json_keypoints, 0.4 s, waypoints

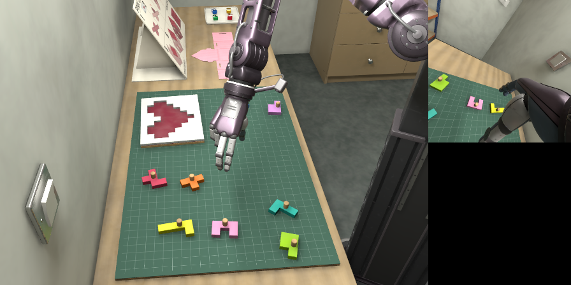R 269 -441 194, 0 0 -100, 100 0 0, 81, tips 13 -11 103, 20 89 104, 5 90 105, -9 33 56, -18 32 50. Base. Camera 859 -207 788, -67 -32 -67, -42 91 -1
{"arm": {"points": [268.4, -441.6, 313.8, 218.3, -441.2, 193.8, 318.9, -441.3, 193.9], "thumb": [12.6, -10.6, 103.2], "index": [19.8, 88.9, 104.3], "middle": [5.2, 89.6, 105.3], "ring": [-8.6, 33.2, 56.0], "little": [-18.2, 32.4, 50.4]}, "base": [0.0, 0.0, 0.000]}

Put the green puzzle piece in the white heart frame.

{"arm": {"points": [268.8, -441.9, 213.3, 218.7, -441.6, 93.2, 319.3, -441.6, 93.4], "thumb": [12.5, -10.3, 103.3], "index": [19.9, 89.0, 104.3], "middle": [4.8, 89.6, 105.3], "ring": [-8.6, 33.3, 56.4], "little": [-18.0, 32.5, 50.3]}, "base": [0.1, -0.1, 0.001]}
